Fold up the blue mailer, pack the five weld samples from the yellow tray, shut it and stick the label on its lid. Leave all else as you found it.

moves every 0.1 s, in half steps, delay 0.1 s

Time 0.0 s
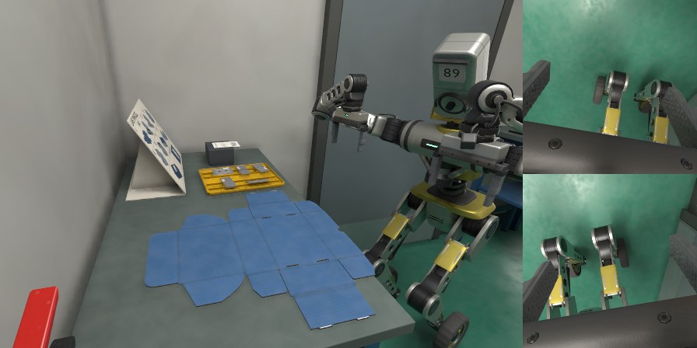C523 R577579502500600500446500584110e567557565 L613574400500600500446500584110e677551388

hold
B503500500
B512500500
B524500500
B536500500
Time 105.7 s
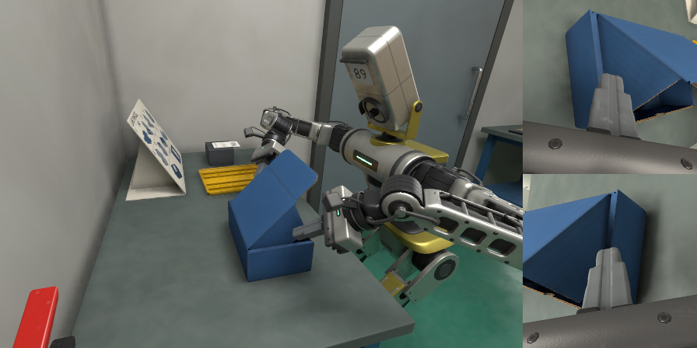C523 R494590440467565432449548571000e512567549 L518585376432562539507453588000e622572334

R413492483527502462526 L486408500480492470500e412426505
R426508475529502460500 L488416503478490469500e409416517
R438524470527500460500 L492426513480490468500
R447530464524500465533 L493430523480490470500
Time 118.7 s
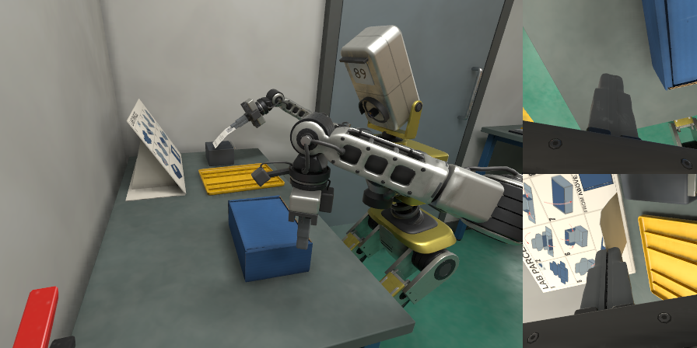C523 R471575545420553472551585514000e570580587 L520586365500600500525500597000e585550341

R467502383
R469502383
R481500383
R495502382e407468453
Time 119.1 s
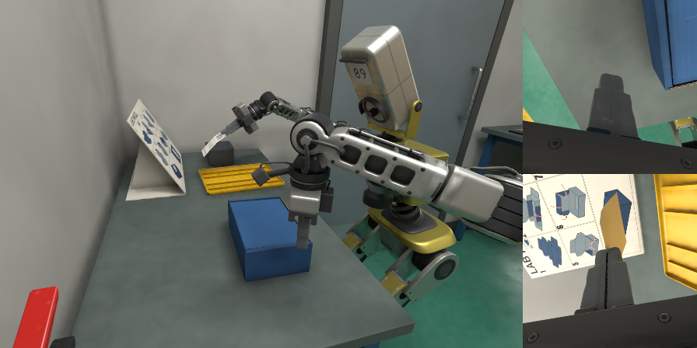C523 R463575516420553472551585515000e550573583 L520586365500600500525500597000e585550341

R509502382500502500500e413462449
R521500382
R534502385
R540502388
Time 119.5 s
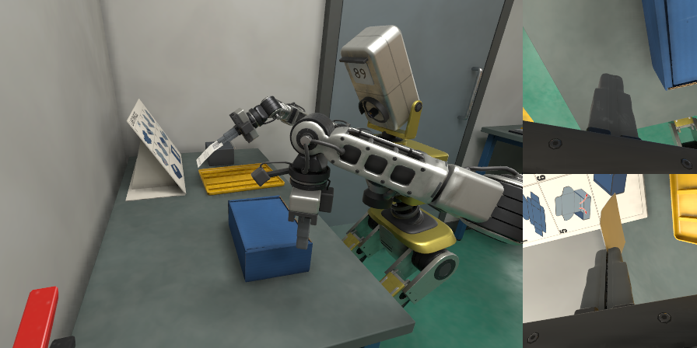C523 R465576490420553473551585514000e530565571 L520586365500600500525500597000e585550341

R545502390e430462412
R546502389e437456401
R548500389
R551502391
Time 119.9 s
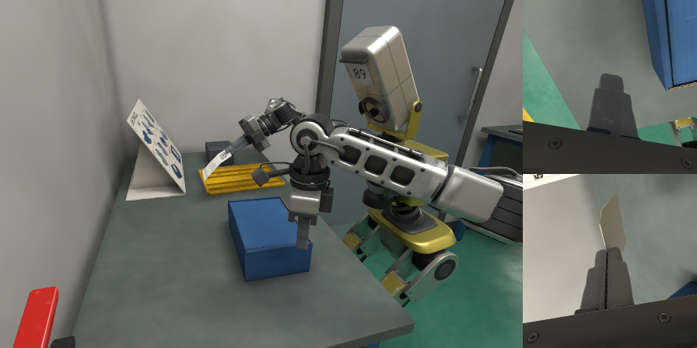C523 R475576466420553473551585514000e515557552 L520586365500600500525500597000e585551341

R555502394
R561502395
R564502397
R566502399
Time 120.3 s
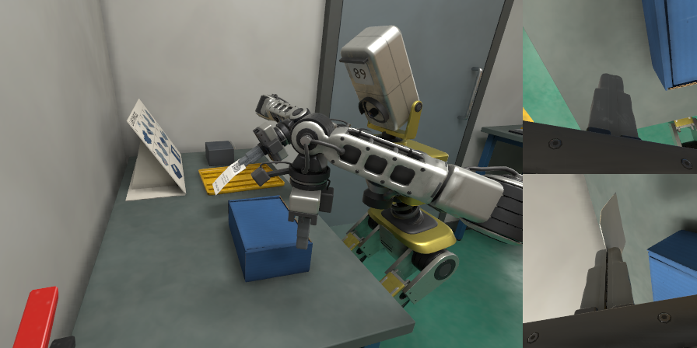C523 R487577442420553473551585514000e507550525 L520586365500600500525500597000e585550341

R566502399e514474375
R564502403e534458385
R552502421498500500500e537464409
R539500445
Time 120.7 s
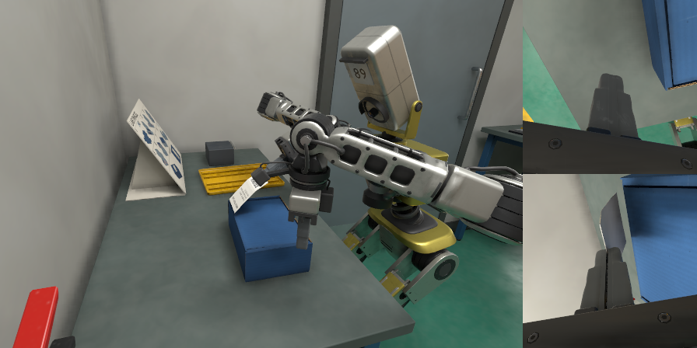C523 R501577421420553473551585514000e510543498 L520586365500600500525500597000e585550341

R519502471
R505500491
R500500500
hold
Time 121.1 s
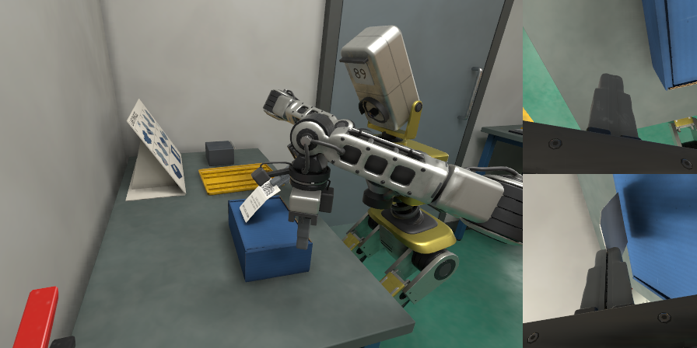C523 R507577413420553473551585513000e514541489 L520586365500600500525500597000e585550341

R500502500 L495500507
R500514500 L473502538
R502526500 L448506571
R508534503 L436508587500502500500
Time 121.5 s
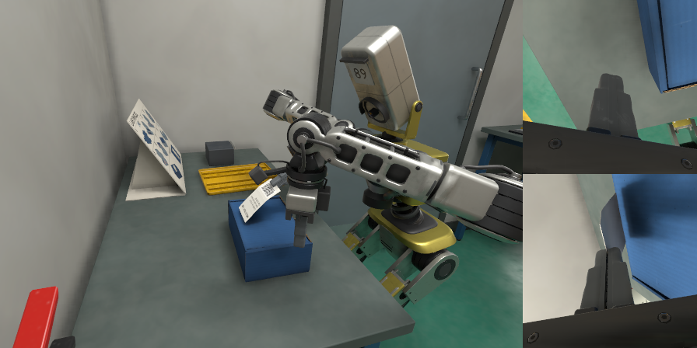C523 R507578413420553473551585513000e514542489 L519586366500600500525500597000e582550342

R519538506e506500487 L435506589e426482554
R523542505e512490484 L437506589e429484561
R521544505e508498483 L439508590e432490565
R515544504 L443516592e436498567
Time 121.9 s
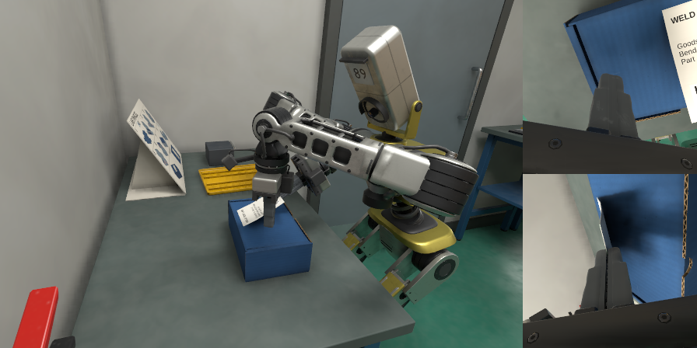C523 R510587414419553473551585513000e515542487 L503588387500600500526500597000e565546354

R510540503 L451524589e444504564
R506524503 L469528572
L482528551
L493532525
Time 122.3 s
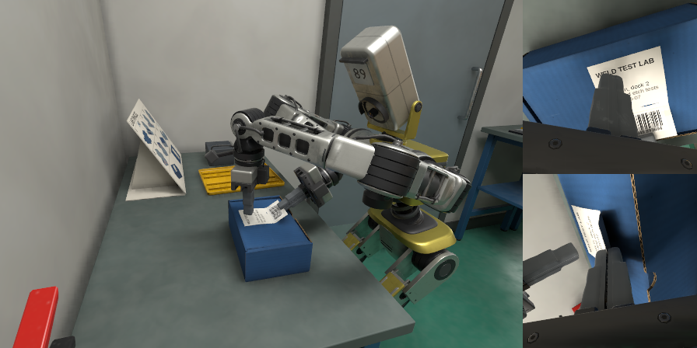C523 R512594414419552473551585513000e514545484 L492593406501600500526500597000e552547367

R502502500502502498510 L497536508
R502500500502502498509 L500524500
R502494500
R509488507
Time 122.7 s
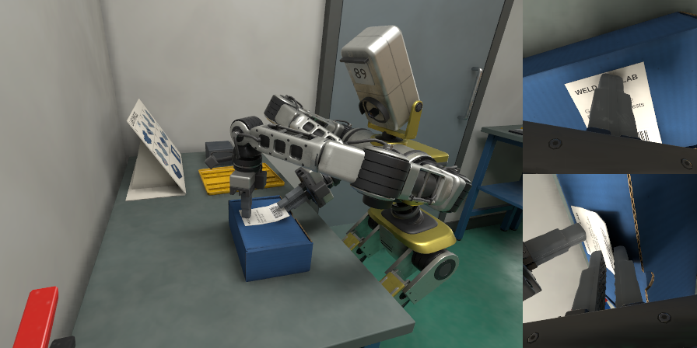C523 R513594415419553474551585513008e515545484 L491597409499600500526500597000e551549368

R522482517500500500506e513470506
R531474534e524444517
R532472544e530434527
R518482532e519458520
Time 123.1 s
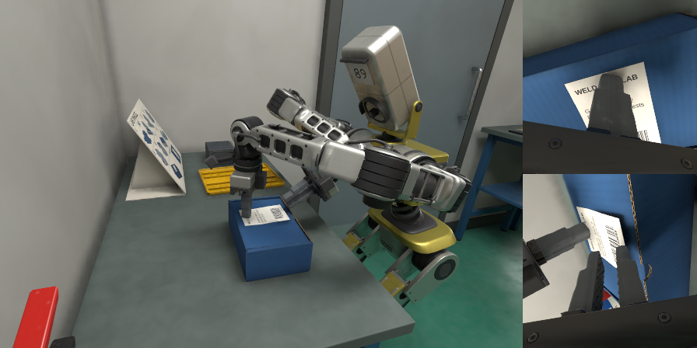C523 R517590419419553473551585513014e517538485 L491597409499600500526500597000e551549368

R503494512e507486507
hold
hold
hold
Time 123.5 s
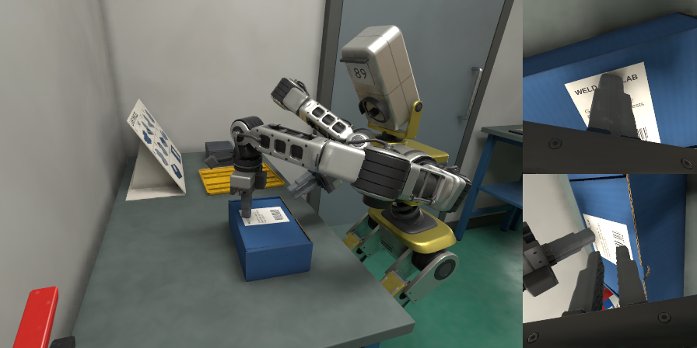C523 R520588423419553474551585513014e520533488 L491597409499600500526500597000e551549368

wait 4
R498502500
hold
hold
hold
R466486520503496492506 L500502498
R435470544506492485513 L506492499
R425466562506492481500 L527490507
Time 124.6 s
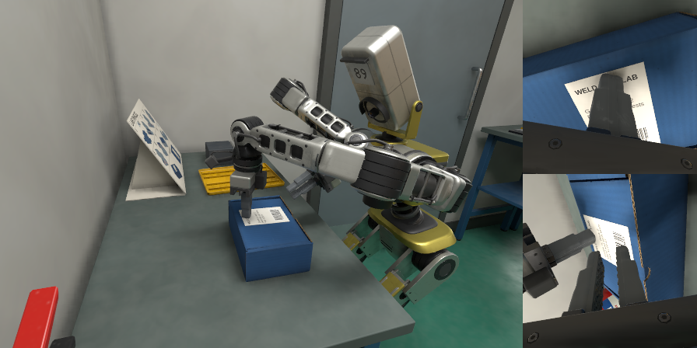C523 R517587424421555473553583515020e518533493 L491597409499600500526500597000e551549368

R434470567506492481507 L548494512
R439476574506492483500 L537510507e516494482
R442482582506490483506 L512522502
R446484585506490481500 L500516500
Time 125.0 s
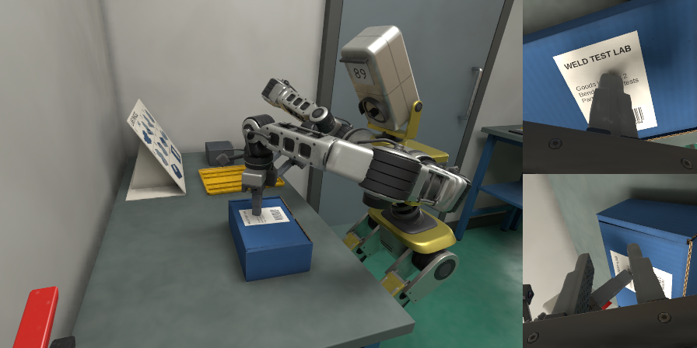C523 R502580439431566471563575522034e513536521 L498597411500600500526500597000e554548365

R448486585508492481507 L500512500
R448488585508492483500e526532592 L500502500
R450488583506492483503e530528581 L504492501
R458488570504494485500 L525490507
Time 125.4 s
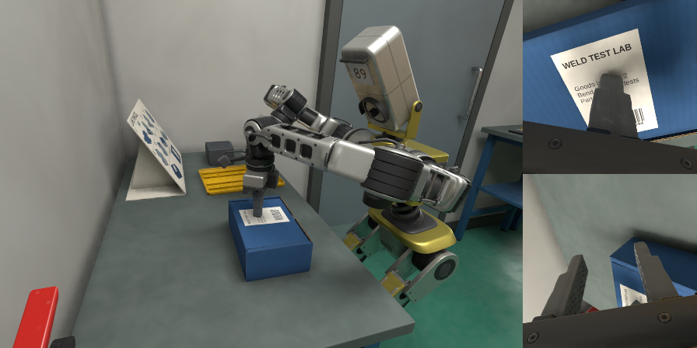C523 R490577458443577470571564530047e516544545 L498598411499600500526500597000e554548365

R472490550505496489500 L546494510
R485496524503498496500 L535510508
R495500507 L512522502
L500520500
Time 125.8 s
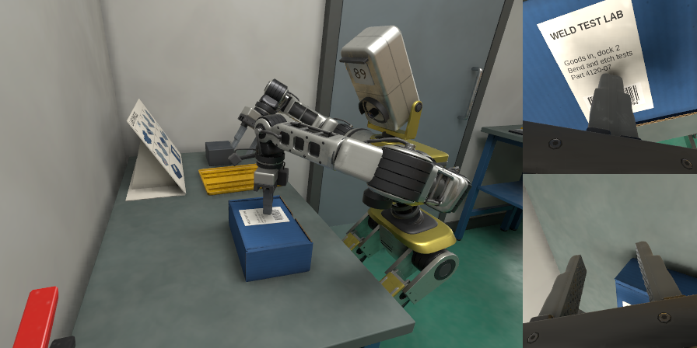C523 R484575469451582471574557535050e520548554 L505597413499600500526500597000e556547362

L500512500
L500502500
L504492499
L527490507
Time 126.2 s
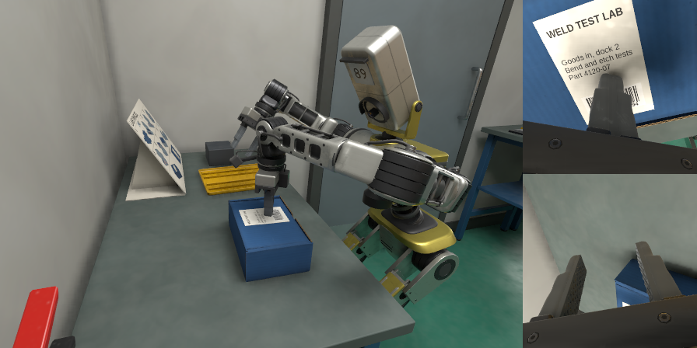C523 R483575469451582471574557535050e520548554 L505598413499600500526500597000e556547362

L546494512e520486485
L535510508
L512522502
L500518500
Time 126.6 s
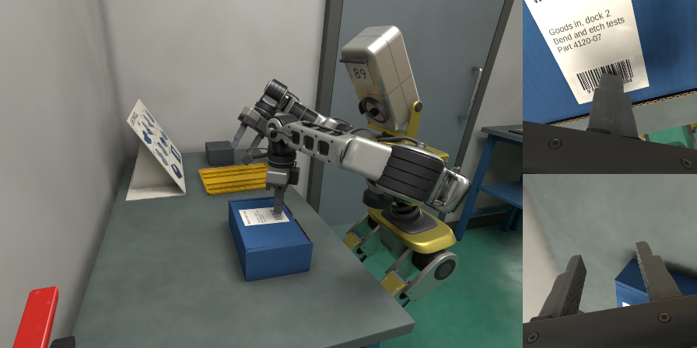C523 R484575469450582471574557535050e520548554 L512597414499600500526500597000e559546360

L498508500
L498486500
L499456496500500498510
L505432479500496500500
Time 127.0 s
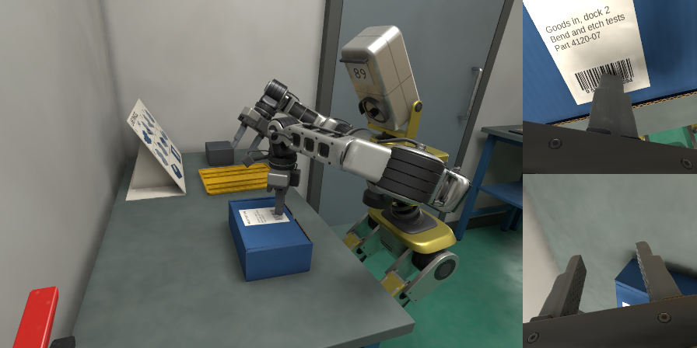C523 R483575469450582471574557535050e520548554 L512597414500600500526500597000e559546360

L511428458500490500508
L514444436500488500500e543482470
L517462423500488500509e550492461
L521476415500488500500e551504457
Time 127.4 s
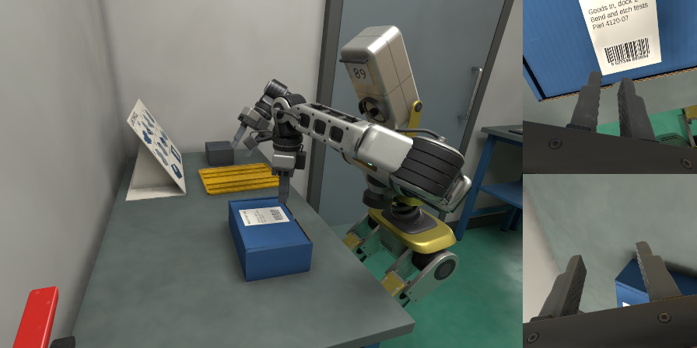C523 R483575469450582471574557535050e520548554 L514583406500600500520500598018e565541357

L521482413500486500509e551510459
L521484411500486500500
L521486411500488498509
L519486411498488498500
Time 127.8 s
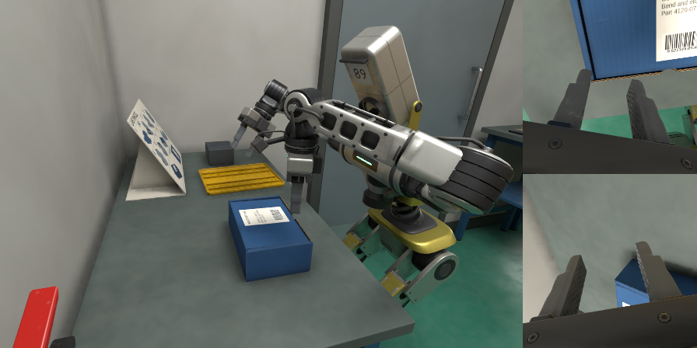C523 R483575469450582471574557535050e520549554 L519579387499600501510500599036e577543348

L518486415498488500505
L516488432500490500500e536508481
L512492450500494500500e529496490
L507496475
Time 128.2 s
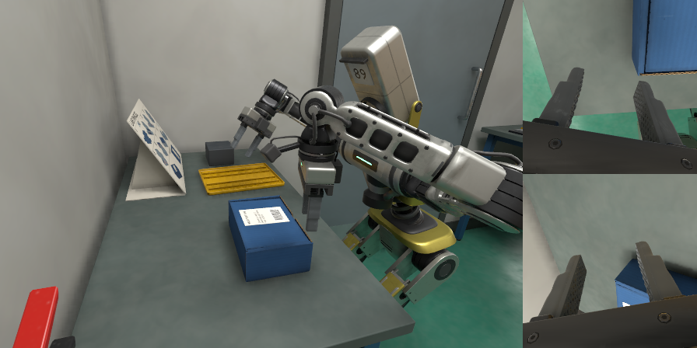C523 R483575469450582471574557535050e520548554 L523576369500600501502499600050e586546342

L503498492498498500500
L500500500
hold
hold
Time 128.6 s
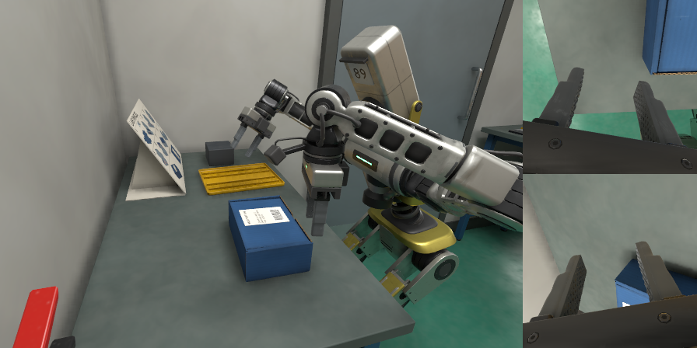C523 R483575469450582471574557535050e520548554 L524575366500600500500500600050e588546342

hold
hold
hold
hold
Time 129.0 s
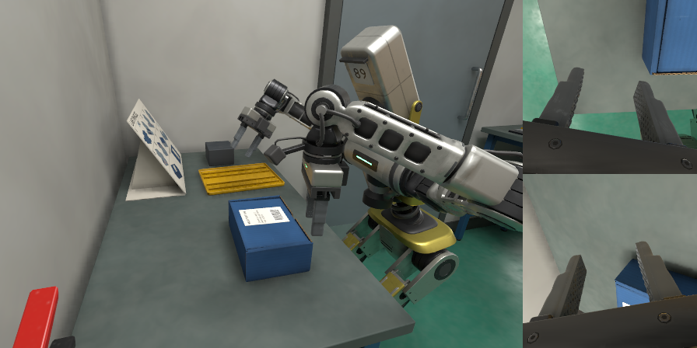C523 R483575469450582471574557535050e520548554 L524575366500600500500500600050e588546342

hold
hold
hold
hold
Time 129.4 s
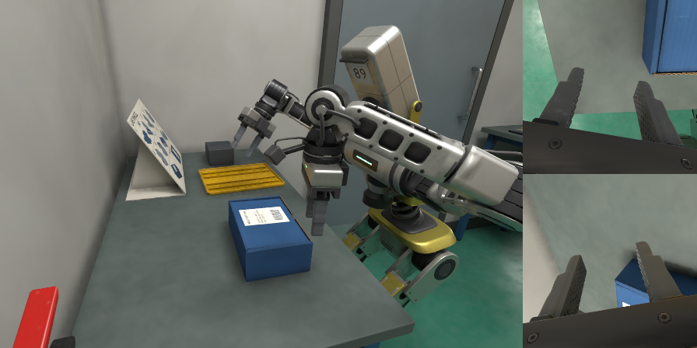C523 R483575469450582471574557535050e520548554 L524575366500600500500500600050e588546342

done
